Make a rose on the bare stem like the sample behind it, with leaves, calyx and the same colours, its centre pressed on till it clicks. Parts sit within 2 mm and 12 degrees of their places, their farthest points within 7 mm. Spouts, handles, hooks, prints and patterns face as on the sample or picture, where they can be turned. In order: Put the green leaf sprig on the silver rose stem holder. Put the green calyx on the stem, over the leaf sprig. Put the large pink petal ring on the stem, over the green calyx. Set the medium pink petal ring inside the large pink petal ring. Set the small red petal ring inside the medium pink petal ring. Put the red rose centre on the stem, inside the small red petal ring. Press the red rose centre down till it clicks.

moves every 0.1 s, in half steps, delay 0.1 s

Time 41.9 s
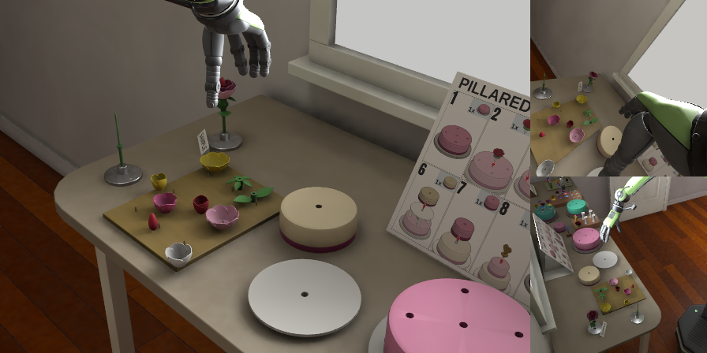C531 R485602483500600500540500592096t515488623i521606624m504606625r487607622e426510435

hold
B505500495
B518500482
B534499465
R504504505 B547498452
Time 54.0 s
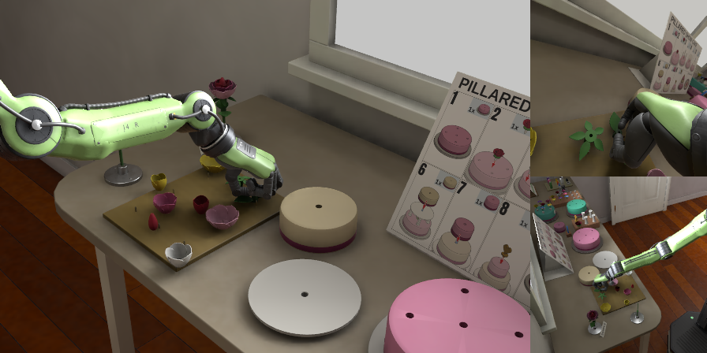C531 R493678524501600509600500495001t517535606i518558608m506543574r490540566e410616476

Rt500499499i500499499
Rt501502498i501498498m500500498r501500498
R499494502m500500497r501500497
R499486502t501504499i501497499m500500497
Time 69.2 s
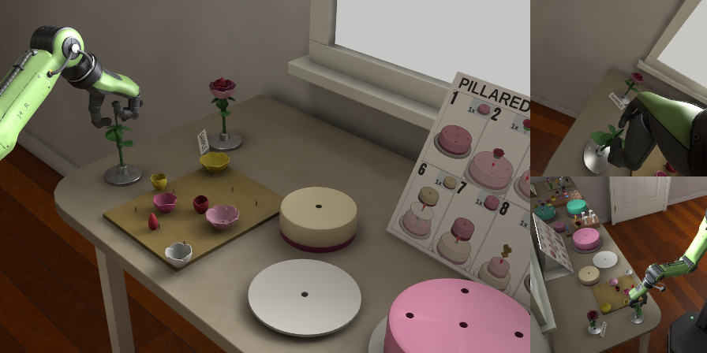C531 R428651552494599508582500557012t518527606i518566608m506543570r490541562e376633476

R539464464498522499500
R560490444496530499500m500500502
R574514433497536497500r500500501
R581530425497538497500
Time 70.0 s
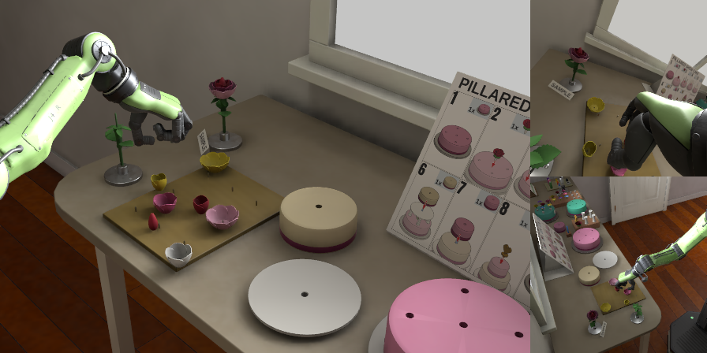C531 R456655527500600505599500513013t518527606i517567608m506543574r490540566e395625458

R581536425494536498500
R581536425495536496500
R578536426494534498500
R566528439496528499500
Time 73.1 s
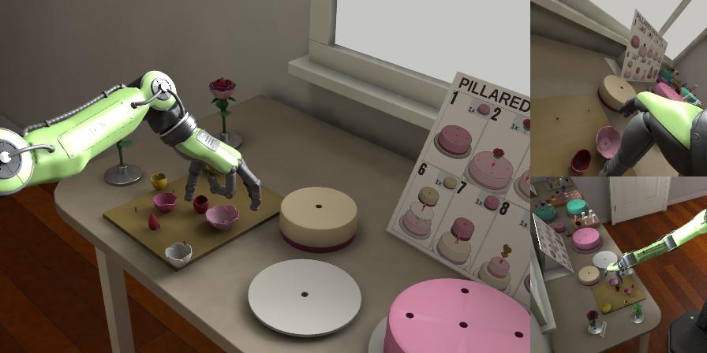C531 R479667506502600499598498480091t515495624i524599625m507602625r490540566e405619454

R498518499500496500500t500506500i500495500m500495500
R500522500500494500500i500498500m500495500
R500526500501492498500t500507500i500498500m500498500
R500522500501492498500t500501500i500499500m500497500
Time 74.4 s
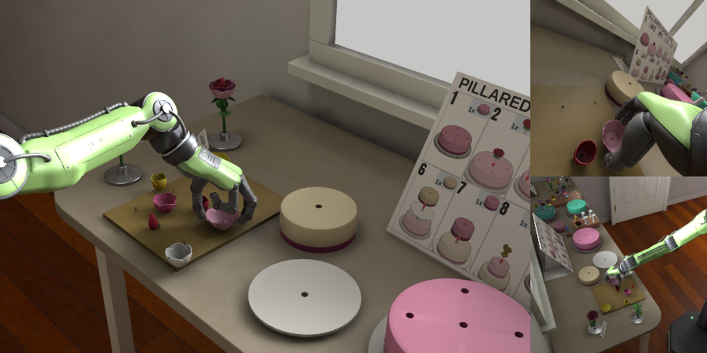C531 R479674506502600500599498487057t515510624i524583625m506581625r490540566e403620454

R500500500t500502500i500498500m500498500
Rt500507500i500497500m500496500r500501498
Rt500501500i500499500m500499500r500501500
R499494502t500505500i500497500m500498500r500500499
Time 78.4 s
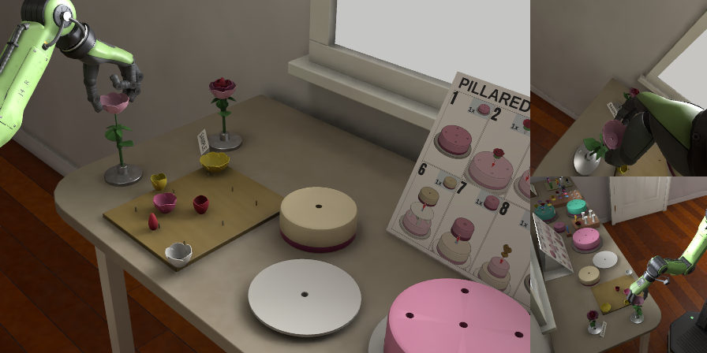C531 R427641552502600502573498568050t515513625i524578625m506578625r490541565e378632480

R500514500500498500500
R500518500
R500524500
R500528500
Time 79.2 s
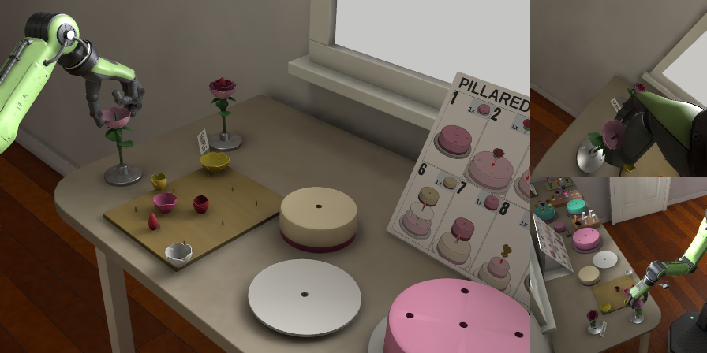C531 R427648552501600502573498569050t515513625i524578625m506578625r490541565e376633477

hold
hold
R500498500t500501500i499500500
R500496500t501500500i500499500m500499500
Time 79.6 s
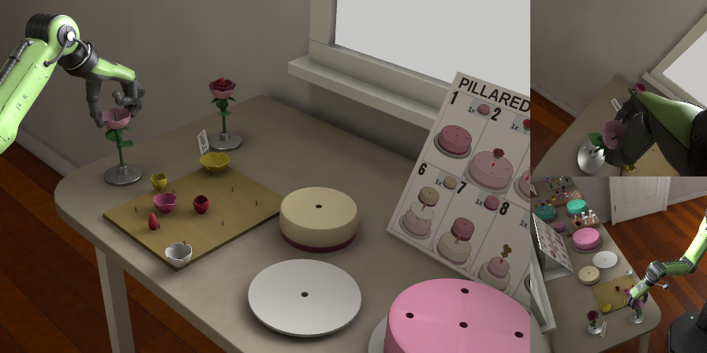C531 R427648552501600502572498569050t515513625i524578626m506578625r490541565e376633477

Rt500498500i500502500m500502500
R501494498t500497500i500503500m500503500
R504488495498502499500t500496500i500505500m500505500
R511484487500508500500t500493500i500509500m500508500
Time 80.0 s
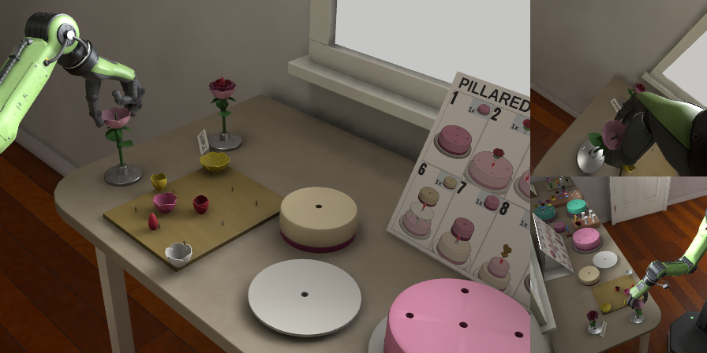C531 R427647552501600502573498569054t516511625i524580626m506580625r490541565e377633478

R526498464500518500500i500507500m500507500
R539520443500528500500
R550536430500532500500t499499500r500500501
R553544427500534500500
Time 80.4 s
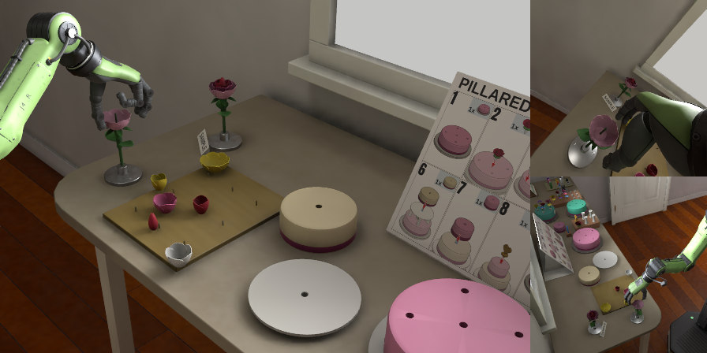C531 R433648544502600501582498558067t516505625i524588626m506588625r490541565e382632468

R554548425500534500500
R553550425500534500500
R553550427498532499500
R550548430498528499500
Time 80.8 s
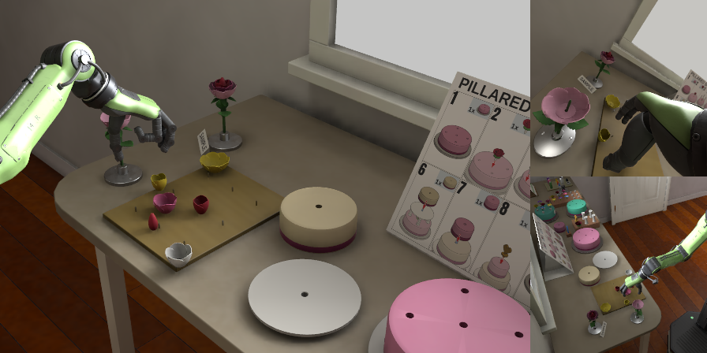C531 R443657531502600501592498539068t515505625i524588626m506588625r490541566e386629456

R541538444500524500500
R530528459501518498500
R517514478
R506504489
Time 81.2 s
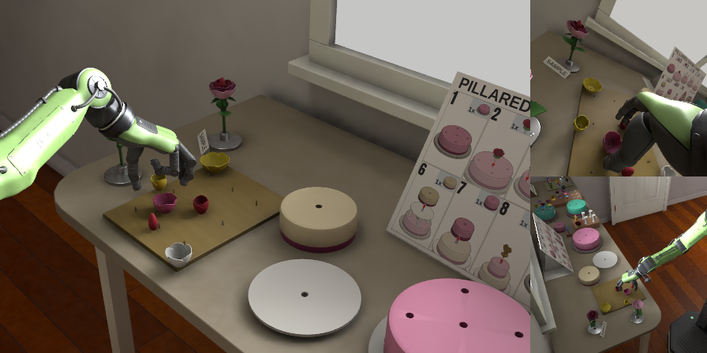C531 R452666518502600501598498522068t515505625i524588626m506588625r490541566e391625447

hold
hold
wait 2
R499498502
hold
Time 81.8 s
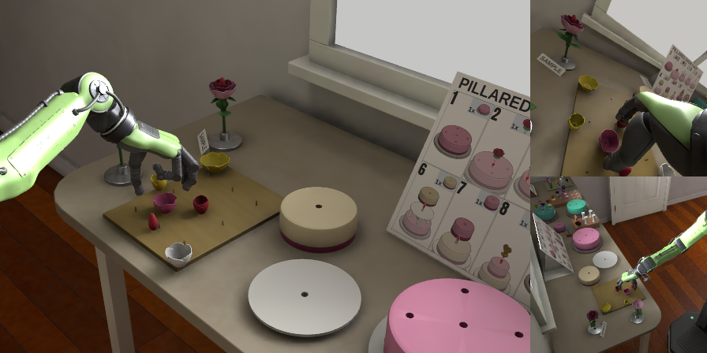C531 R452666518502600501598498522068t515505625i524588626m506588625r490541566e391625447

hold
R499500502
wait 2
R502512501500498500500t500503500i500496500m500495500
R502522501500496500500
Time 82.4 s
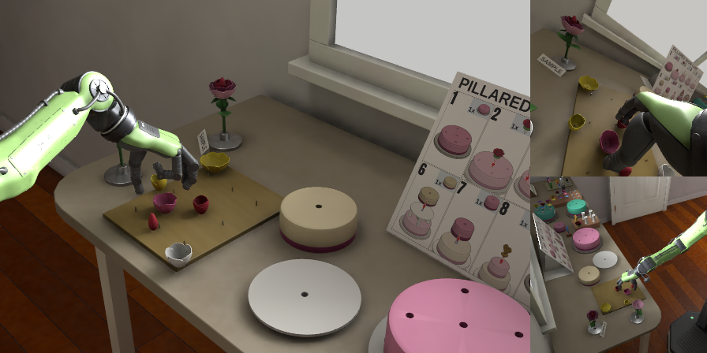C531 R452666518502600501598498522067t515505625i524588626m506588625r490541566e391625447

R500528500500494500500i500496500m500495500
R501526498500494500500t500503500i500496500m500497500
R501520498
R500512500500498500500t500503500
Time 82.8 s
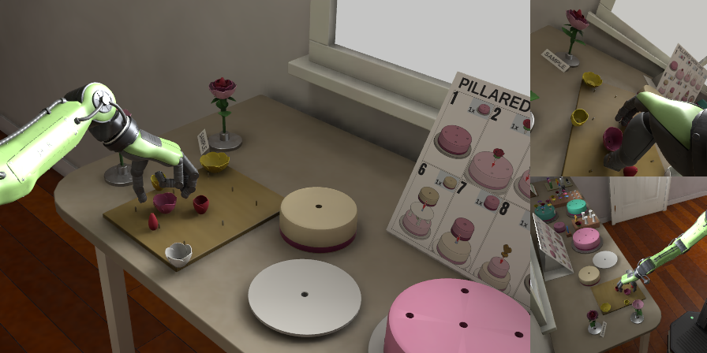C531 R452672518502600501597498525059t515509625i524583626m506582625r490541566e389626447

R499506502t500499500
R500502500t500504500i500497500m500497500r500500499
Rt500502500i500500499m500500499r500499500
Rt500505500i500498500m500497500r500500499
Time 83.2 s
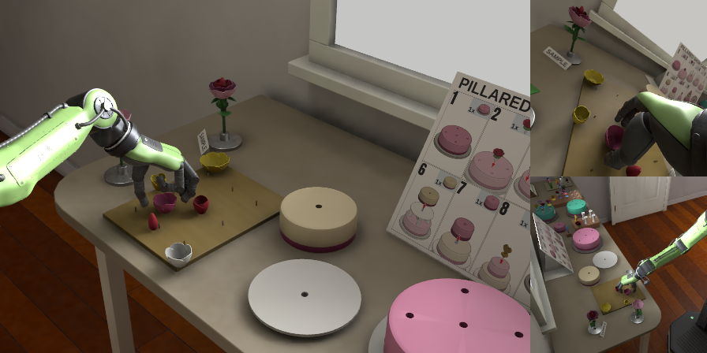C531 R452673518502600501597498526054t515511625i524580626m506580625r490541566e389626447

Rt500503500i500496500m500496500r500500501
R500500500t500510499
R501502498t500504500i500495500m500495500
Rt500504500i500495500m500495500
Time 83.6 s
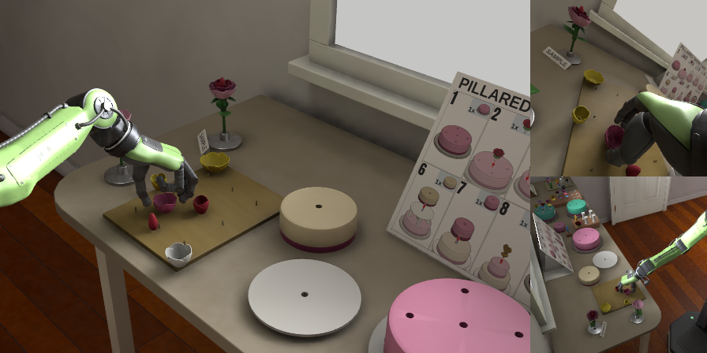C531 R452673518502600501597498526044t515518624i524576625m506577625r490540566e389626447

Rt500499500i500499500m500499500r500500499
Rt500505499i500498499m500498499r500500498
Rt500508498i500497499m500497499r500500497
Rr500500497
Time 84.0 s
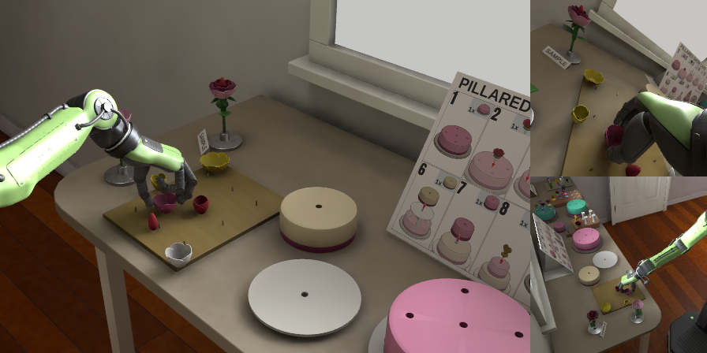C531 R453673518502600501597498526040t515519624i524574625m506574625r490541566e389626447

Rt501506499r500500497
R499494502r500500497
R499486502i499497500r500500497
R499474502500504500500r500500497
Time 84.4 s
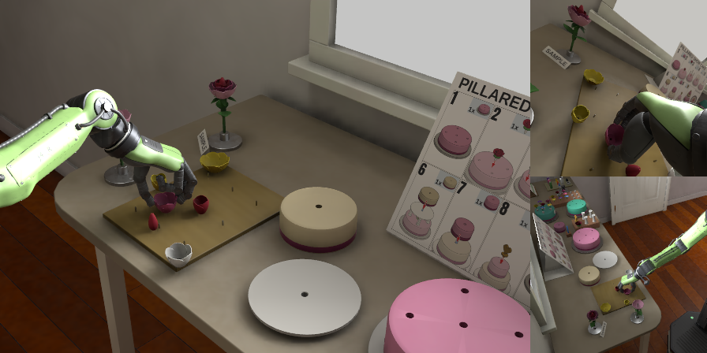C531 R452673518502600501597498526037t515521624i524573625m506573625r490541562e389626447

R497462503500508500500
R489438515r500501498
R479416531
R466410546500492500500
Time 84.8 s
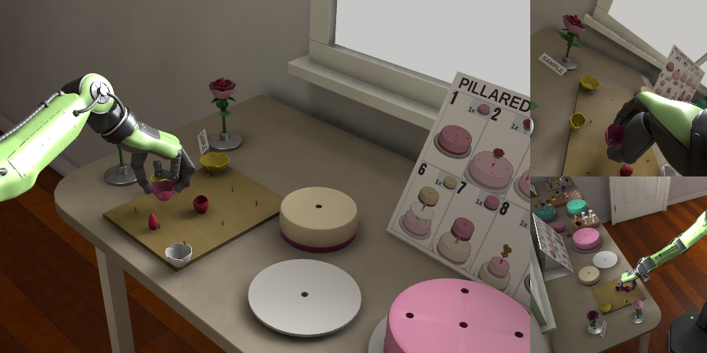C531 R451662520502600501597497522037t515521624i523573625m506573625r490541559e391625449

R458416558500482500500t500506500r500501499
R452424564497474501500
R450432570497468501500
R448444571500466500500
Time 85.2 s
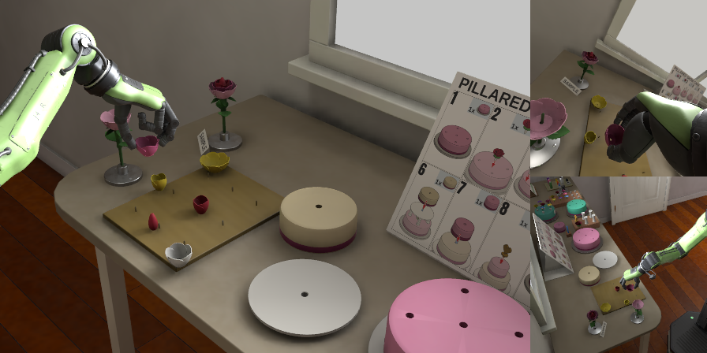C531 R442645531502600500593498535037t515521624i523573625m506573625r490542558e390628463

R448458571500464500500
R448472570500464500500
R454484565500466500500
R462498553500472500500
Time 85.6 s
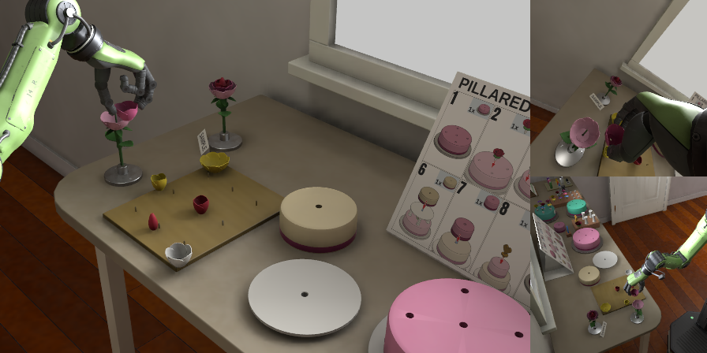C531 R432637546502600501581498558037t515521625i523573625m506573625r490542557e384631477

R471508539500478500500
R483508522
hold
hold
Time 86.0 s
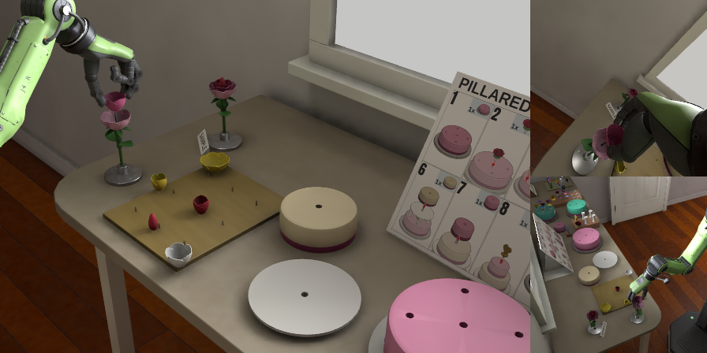C531 R427638552502600501573498568037t515521625i523573625m506573625r490542557e380631482

hold
R498506499500500500500
R498514499
R498516499
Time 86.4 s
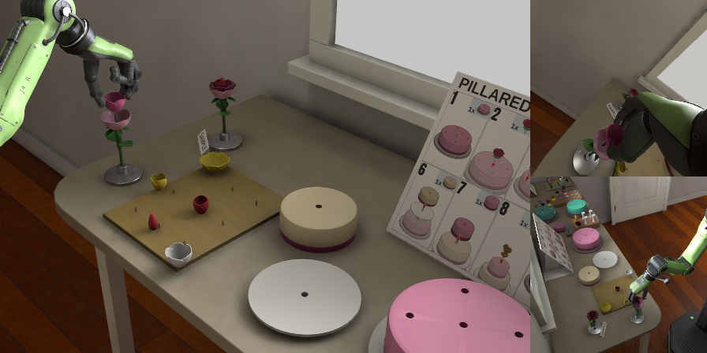C531 R427639552501600501573498568037t515521625i523573625m506573625r490542557e379631481

R500514500
R500514500
R499516502
R497518501500498500500
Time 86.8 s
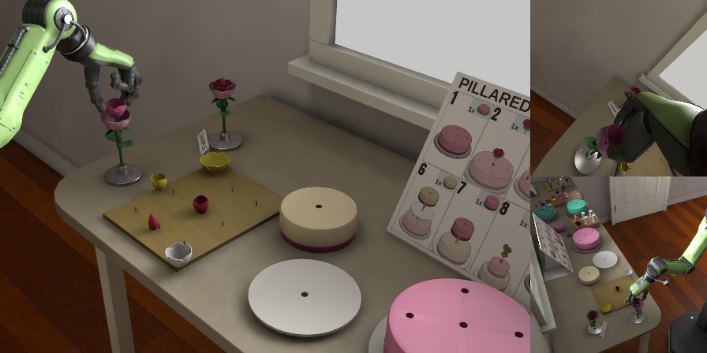C531 R427642552501600501573498568037t515521625i523573625m506573625r490542557e378632480

R498516499
R500514500
R500510500
R500506500
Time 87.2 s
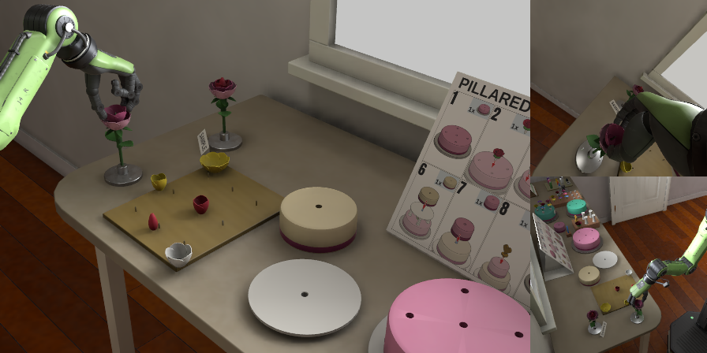C531 R427645552501600501572498569037t515521625i523573625m506573625r490542557e377632479

hold
hold
R500498500t499505499i500497500
Rt500502500i500499500m500499500
R500496500t500499500i500501500m500501500
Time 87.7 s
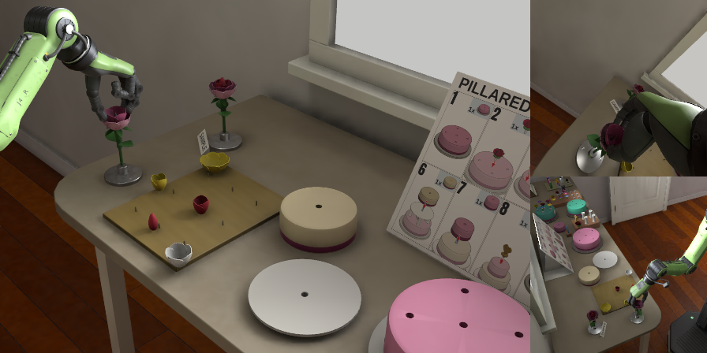C531 R427645552501600501572498569037t515521625i524573625m506573625r490542557e377632479

R501494498t501498500i500502500m500502500
R508492494500504500500t500497500i500504500m500504500
R519492485500510500500t500496500i500505500m500505500
R538502468500522500500t500495500r500499504
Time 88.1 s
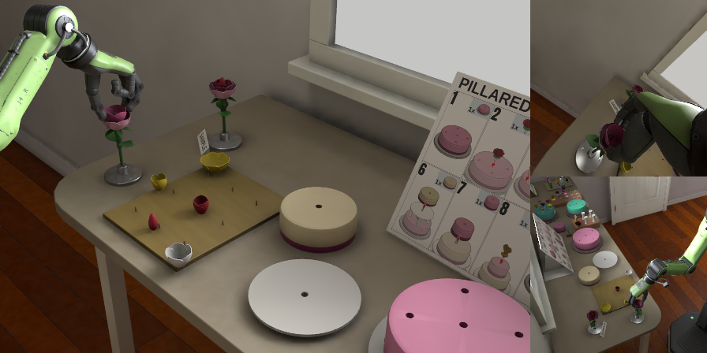C531 R428644552501600501574498567043t515519625i524576625m506576625r490542557e379632478

R553518452500530500500i500502500r500499505
R564532443500534500500r500498506
R567536442500536500500r500499505
R570538440500536500500
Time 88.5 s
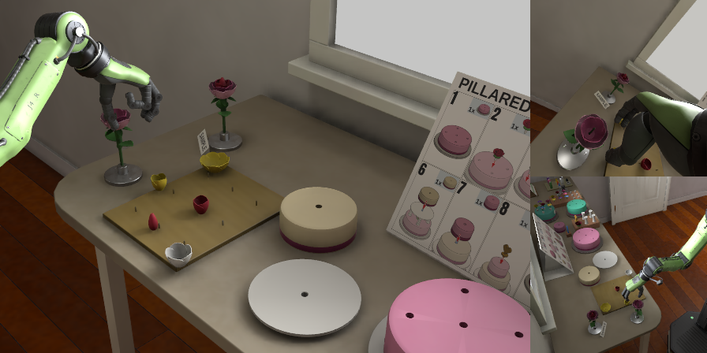C531 R439648542501600501586498550050t515514625i524579625m506579625r490541563e387630468

R572540439501536498500
R573544435501534498500r500500501
R573544435498534499500
R573542437498534499500
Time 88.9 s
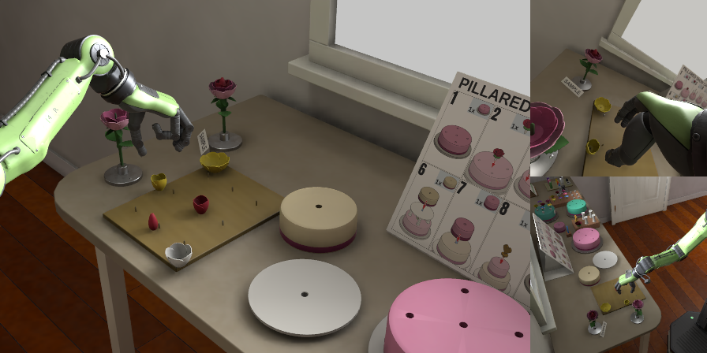C531 R454657529502600501596498527050t515514625i524579625m506579625r490540566e394626458

R569540440500532500500
R556534449501526498500
R542524461501520498500
R524510478
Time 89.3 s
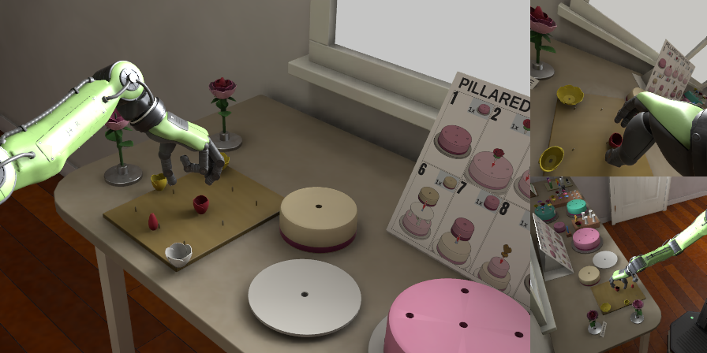C531 R467665518502600501600498507050t515514625i524579625m506579625r490540566e399623455

R509502492498504499500
hold
hold
R500510500500496500500t500504500i500496500m500496500
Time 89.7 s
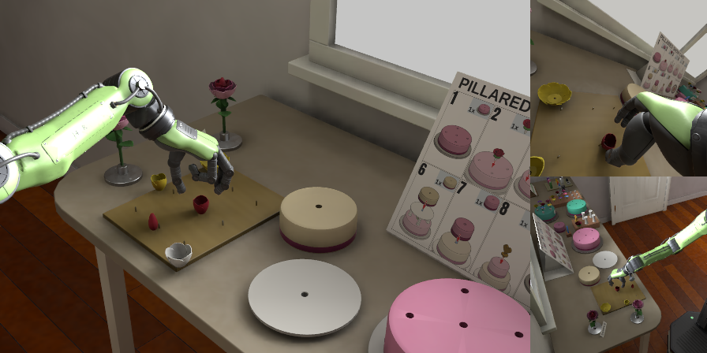C531 R469666517502600500600498503050t515514625i524579625m506579625r490540566e400622455

R500522500500494500500t500505500i500495500m500495500
R498528499500494500500t500501500i500499500m500499500
R498526499500494500500t500506499i500498500m500498500
R500520500500494500500t500502500
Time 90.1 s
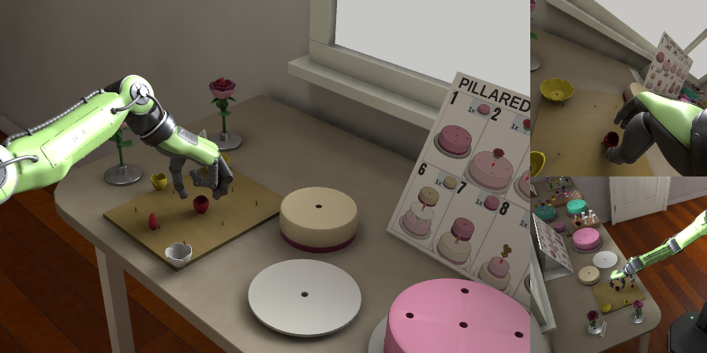C531 R469670516502600500600498507043t515517625i524576625m506576625r490540566e398623454

R500514500t500506499i500496499m500497499r500500499
Rt501511498i499493499m500494499r500500497
Rt500499500i500500501m500500501r500500501
Ri500502501m500501501r500500501
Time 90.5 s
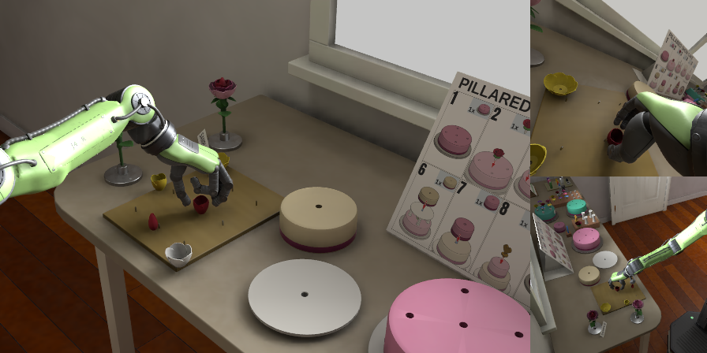C531 R469673516502600500600498509030t516526623i523571625m506572624r490540564e398623454

hold
Rt500503501i500495500m500495500
R502500501t500510500m500490500
R502502501t500505500i500494500m500495500
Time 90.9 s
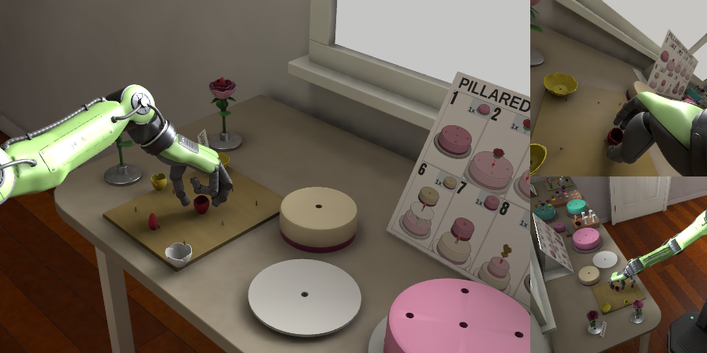C531 R469673516502600500600498509034t515522625i523571626m506571625r490540566e398623455

Rt500505500i500494500m500494500
Rt500502499i500497499m500499499
Rt500504499m500498499r500500498
Rt500505499r500500497
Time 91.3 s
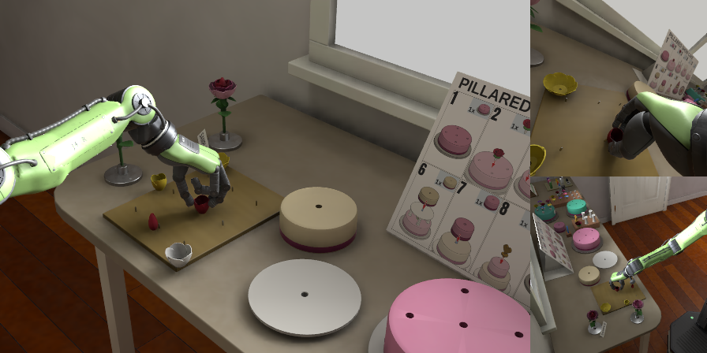C531 R469673516502600500600498509024t515527625i524566626m506566625r490540566e398623455

Rt500506499i500497500m500497500
Rr500500497
R500494500i500496499m500497499r500500497
R500486500501500498500m500497499
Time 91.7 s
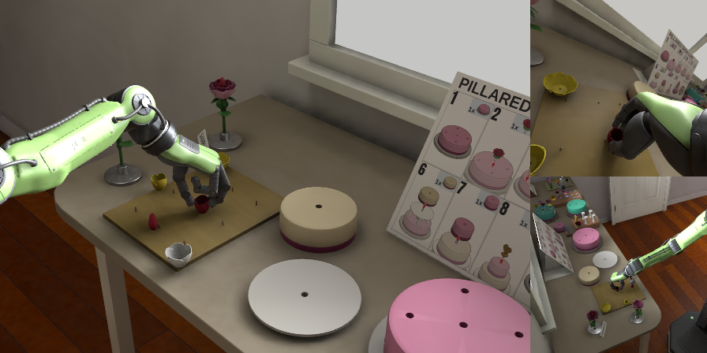C531 R469673516502600500600498509023t515528624i524566626m506565626r490540562e398623455

R499474502501504498500
R494464504500508500500t501506499r500501499
R480444517499504502500
R462426532500496500500r500501499
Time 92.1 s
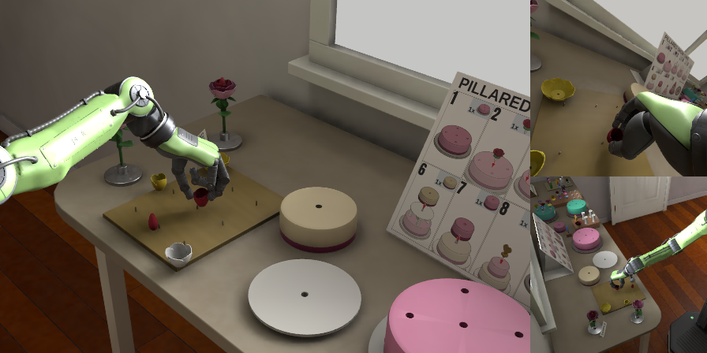C531 R468667517502600500600498506022t515528624i524566625m506565625r490541560e399623455

R447422548500484500500
R438430556500476500500t500507499m500497499
R433438558500470500500t501508498i499496499r500501499
R430444562499466502500r500501498
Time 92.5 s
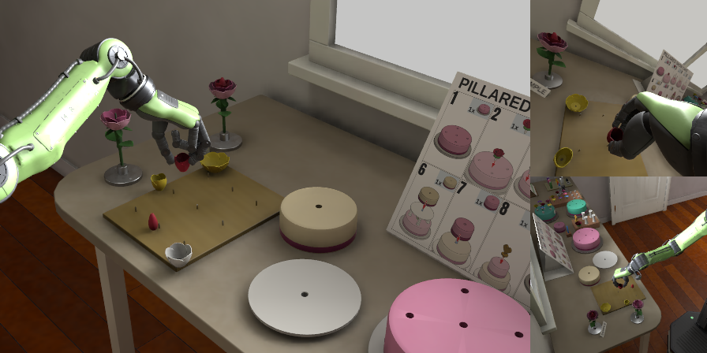C531 R457652527502600501598497518022t515528625i524566625m506565625r490542559e397625459

R430452562499464502500m500496499
R430458562500464500500
R431464558500464500500
R433466558500464500500
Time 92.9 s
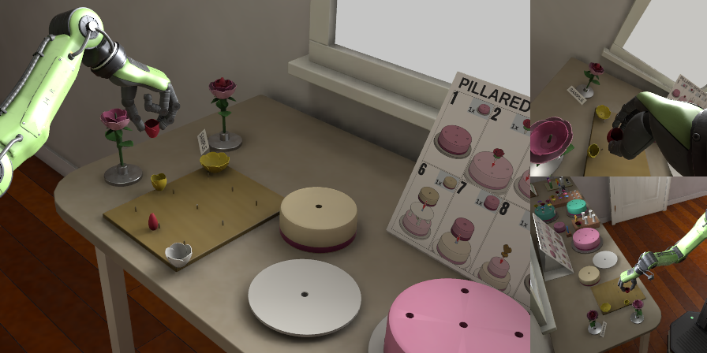C531 R443642539502600501591497542022t516528624i524566625m507565625r490542557e390629470

R436474557499464502500
R441480554500466500500
R451496543500472500500
R466506529500480500500
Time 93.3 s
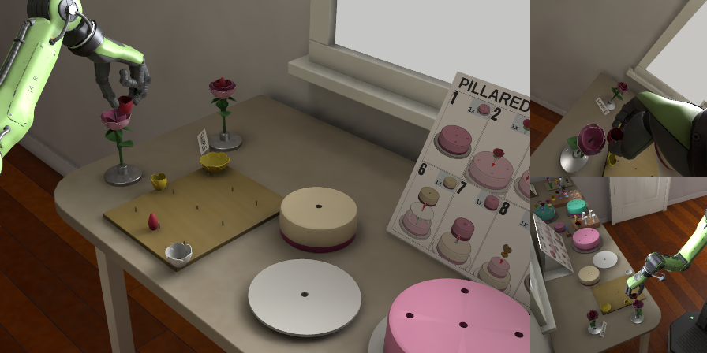C531 R431637550502600501577498563022t516528624i524566625m507565626r490542557e382631480

R481508515
hold
R499502502
R499502502500500500500
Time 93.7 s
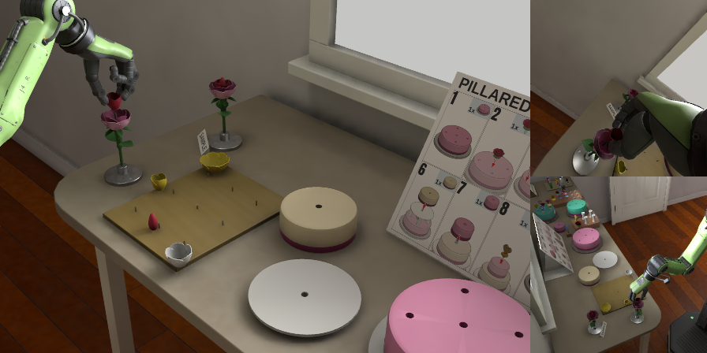C531 R427638552502600501573498568022t516528624i524566625m507565626r490542557e380631482

hold
R500502500498498499500
R500506500496496499500
R500508500
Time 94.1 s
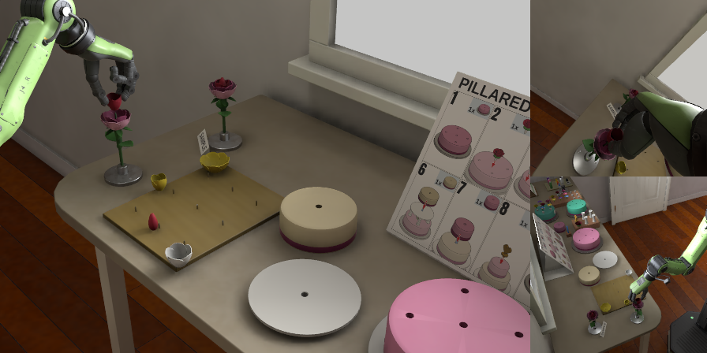C531 R427639552502600500572498569022t516528624i524566625m507565626r490542557e379631482

R500510500499496497500
R500510500
R500510500
R498516499
